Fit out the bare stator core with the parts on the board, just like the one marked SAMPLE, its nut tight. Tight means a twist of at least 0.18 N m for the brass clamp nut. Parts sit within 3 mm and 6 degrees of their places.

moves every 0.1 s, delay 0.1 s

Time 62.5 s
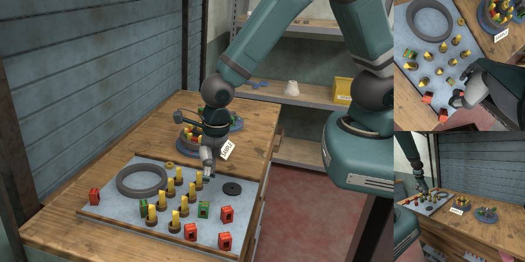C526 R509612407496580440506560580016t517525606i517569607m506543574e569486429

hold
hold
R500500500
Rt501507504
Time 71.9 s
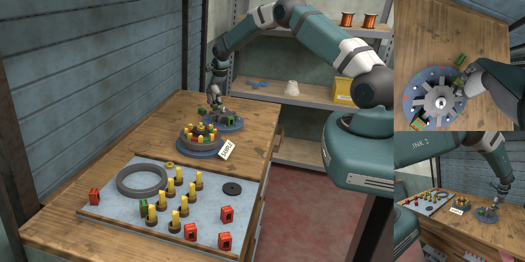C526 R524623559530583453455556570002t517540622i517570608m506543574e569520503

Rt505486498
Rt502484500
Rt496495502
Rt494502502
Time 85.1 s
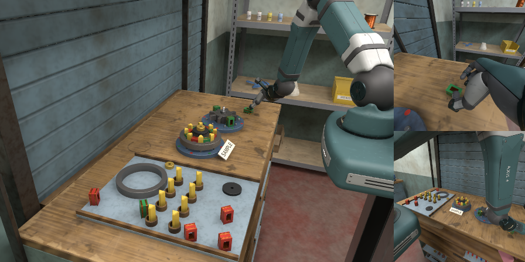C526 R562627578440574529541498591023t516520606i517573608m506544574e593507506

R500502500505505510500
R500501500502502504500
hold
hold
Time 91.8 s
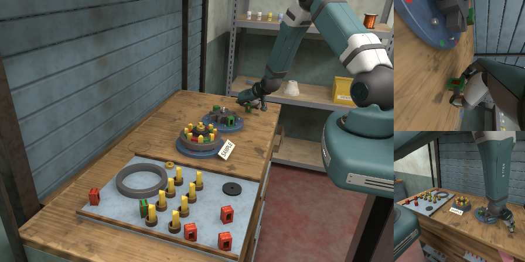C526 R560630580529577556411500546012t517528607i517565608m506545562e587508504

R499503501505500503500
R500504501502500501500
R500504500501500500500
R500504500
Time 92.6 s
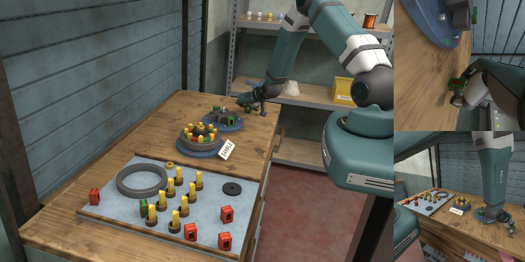C526 R560632581527574562411494546012t516528606i517565608m506545562e586511507

hold
Rt501503499i501495498
Rt500500501i500499500
Rt500498500i500502500
Rt500495501i500504500
Rt500491499i499510499m500499503
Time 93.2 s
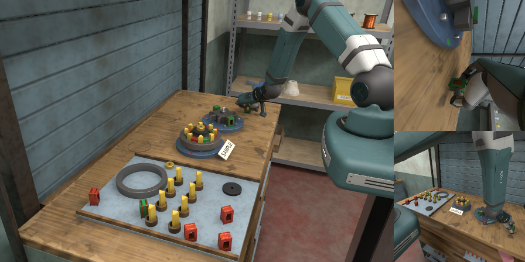C526 R559633581527574562411494546013t516527607i517566608m506545562e586512507

Rt500490500m500499508
Rt500495500m500499507
Ri500501500m500498508
Rm500501510
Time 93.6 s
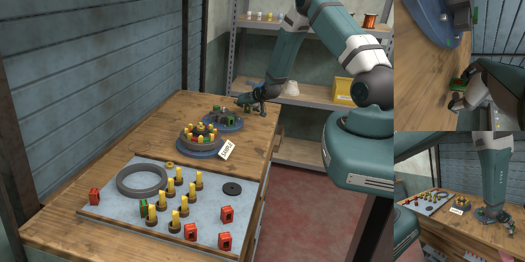C526 R559633581527574562411494546026t516518607i516575607m506543568e586512507

Rt501501500m500501510
Rm499503510
hold
hold
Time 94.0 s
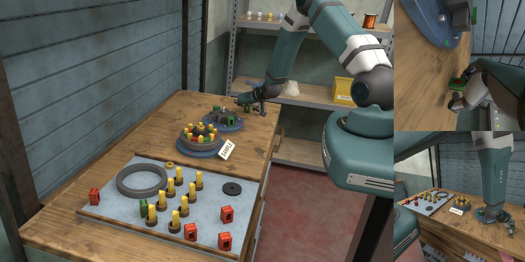C526 R559632581526574562411493546025t516519607i517574608m506543575e586511507

hold
Rm500501504
hold
Rm500501503
Rm500501502
hold
Rt500502500i500498500m501500501
R500500497t500504500i500495500m500499499
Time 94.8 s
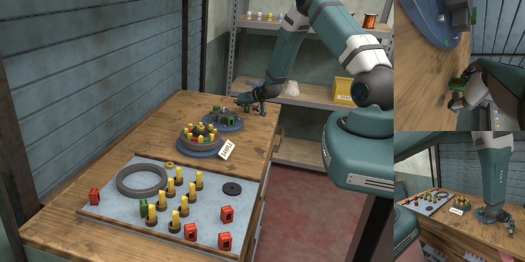C526 R559632581526574562411493546025t517519607i517574608m506544576e586511507

R499494494499500500500
R497485492i500496500m500499498
R496478491500499501500t500503500
R497470492t500501499i500498499
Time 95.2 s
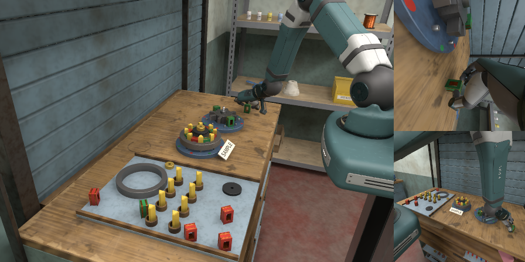C526 R558628578526575562411493545018t517523607i517569608m506543575e586508504

R498464495t500499500i500499500
R499470498497496493500t500500499i500497499
R501484501494489483500t500499500i500501500
R501494503492484476500t501501500
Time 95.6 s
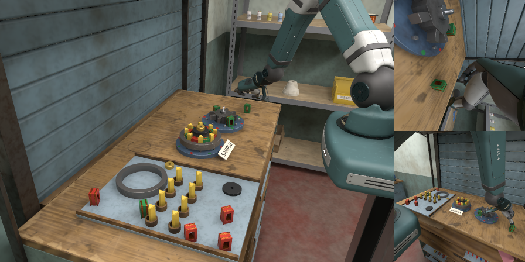C526 R558615576528574561409501541016t517524606i517567607m506543574e588498496

R501498503491482476500
R501499502491481477500t500501500
R501500502490480478500
R501500502489479479500
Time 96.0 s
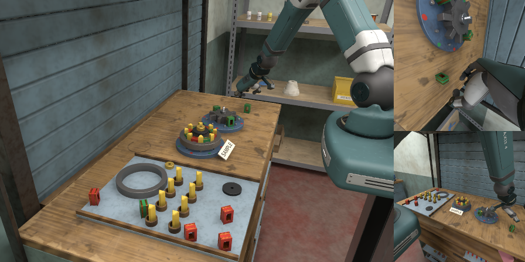C526 R559614577537570561408537513016t517525606i517569607m506543574e589496494

R501499502489478480500
R501500502489477482500
R501500502488477483500
R502500503487476484500
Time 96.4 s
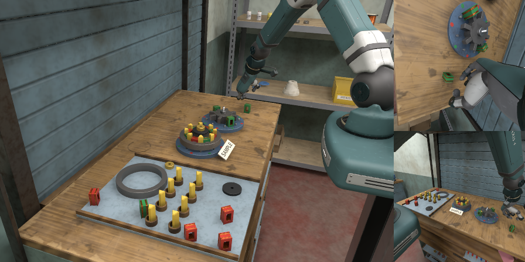C526 R559614578536569563424561476016t517525606i517569607m506543574e587498496

R502500503487475486500
R502501503486475487500
R502502502485475489500
R502504502487479492500
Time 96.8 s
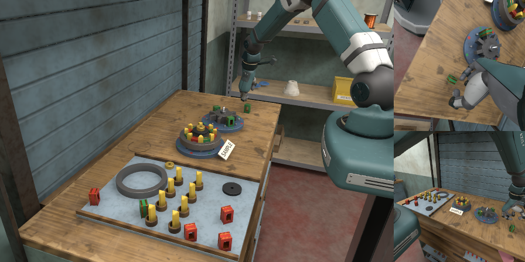C526 R559615579528575560454565440016t517525606i517569607m506543574e585504501

R501507501491486495500
R501507500495492498500
hold
hold
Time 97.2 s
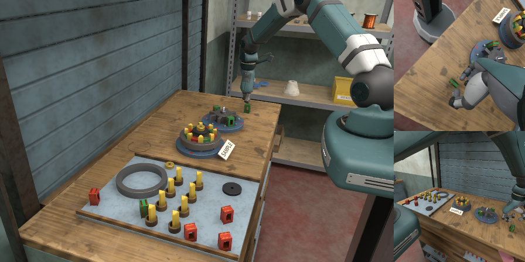C526 R559617579522580556471560426016t517525606i517569607m506543574e584510505

hold
Rt501507504
Rt501510505
hold
Rt500504504
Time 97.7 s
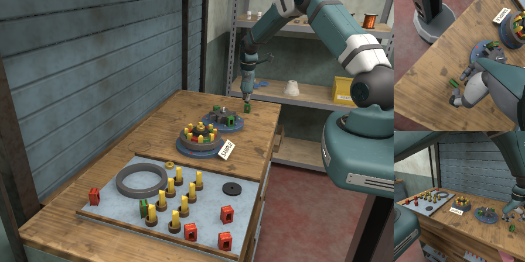C526 R559617579522580556471560426012t518529609i517569607m506543574e584510505

Rt500500504
hold
Rt500498504
Rt499498503
Rt499498503
Rt499498503
Rt499497503
Rt499497503
R500502501t499497503
R498509503500497500500
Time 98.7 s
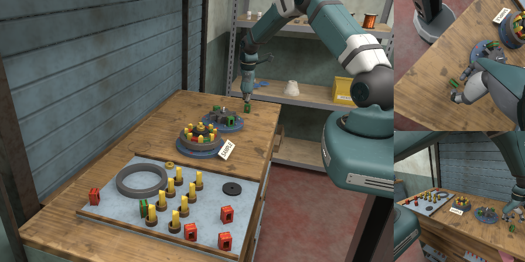C526 R559617579522580556471560426013t516529620i517569607m506543574e584510505

R497517505500494500500t500500501
R497522505500494500500
R498523503500495500500t500499500
R499517503
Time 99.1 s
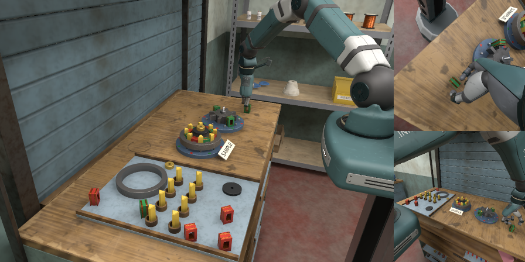C526 R558623581519580557475560424014t516527622i517569607m506543574e583514507

R500509504
hold
R501501501t500501500
Rt500500501
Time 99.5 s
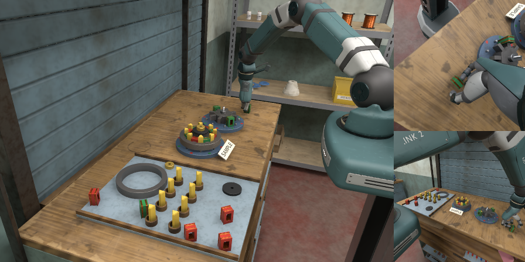C526 R558628582517580558477560424015t516526622i517569607m506543574e582518509

hold
Rt500483501
Rt500497500
Rt501518498
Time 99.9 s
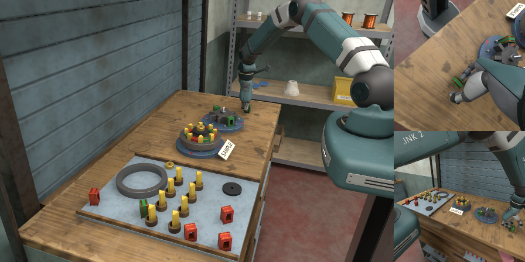C526 R558629583517580558477560424017t516524623i517569607m506543574e582518509

Rt501528497
hold
Rt500510499
Rt499505499
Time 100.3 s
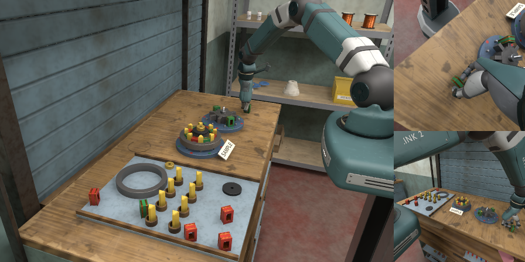C526 R558628583517580558477560424001t516540622i517570607m506543574e582518509

Rt501503499i500499500
hold
Rt502502499
hold
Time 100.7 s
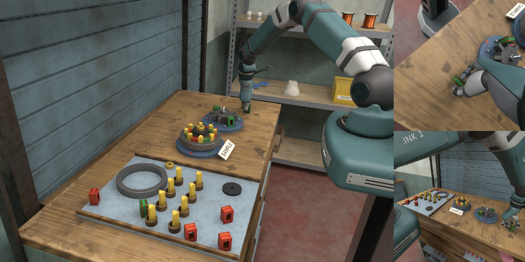C526 R558628583517580558477560424000t516541622i517570607m506543574e582518509

hold
R500496500
R500490500
R500479500
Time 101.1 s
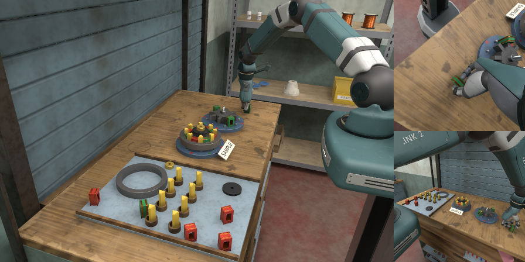C526 R558628583517580558477560424001t517541622i517570607m506543574e582518509

R500469500
R498459499
R494454495500502500500
R480464482500509500500
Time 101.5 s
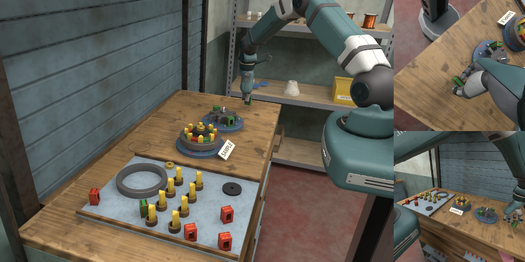C526 R558616582517580558477560424001t517541622i517570608m506543574e584511506

R465478469500515500500
R455491461500519500500
R451497459500520500500
R451500458500521501500
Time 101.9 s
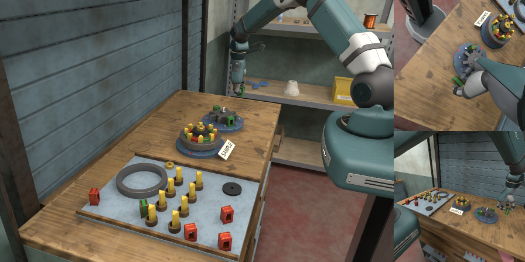C526 R545605571527580554463561430001t517541622i517570608m506543574e579504497

R451501457501521501500
R450501457500521501500
R452503459500520501500
R461514467500516501500
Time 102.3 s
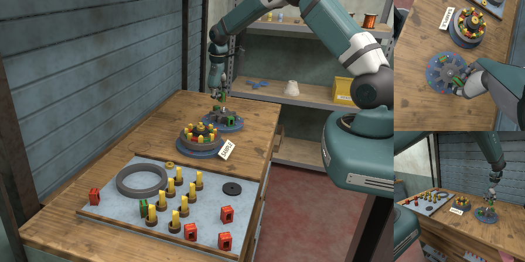C526 R525605552542580544442560445001t517541622i517571608m506543574e569503490

R473526477500511501500
R487531488500506500500
R496529496
R500524500
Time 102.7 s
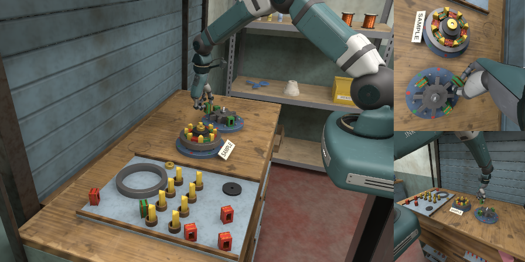C526 R513614541548580535433560456001t517541622i517571608m506543574e561509487

R500518500
R499509500
R500503500
hold
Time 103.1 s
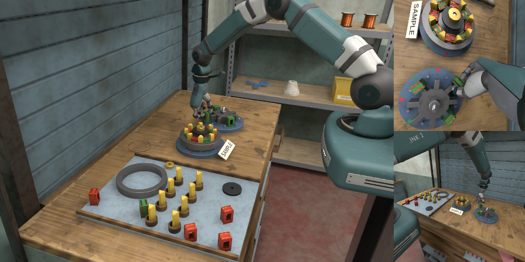C526 R513621541548580535433560456001t517541622i517571608m506543574e559513489

hold
hold
R502502501500501500500
R503504502499503499500
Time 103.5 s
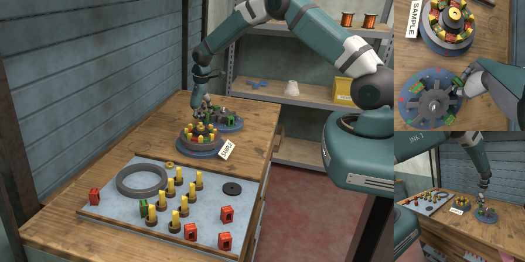C526 R513622541548580535433560456001t517541622i517571608m506543574e560513489

R504504503499503499500
R504502503
R505501502500501500500
R505500502
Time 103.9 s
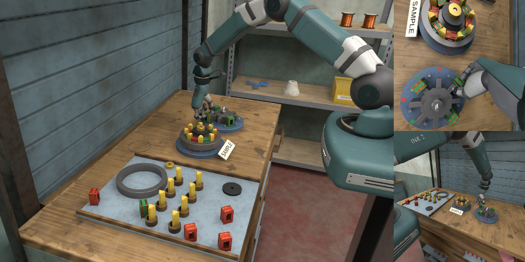C526 R515623542550580533432560457001t517541622i517571608m506543574e560514490

R505500502
R504500502
R503499501
hold
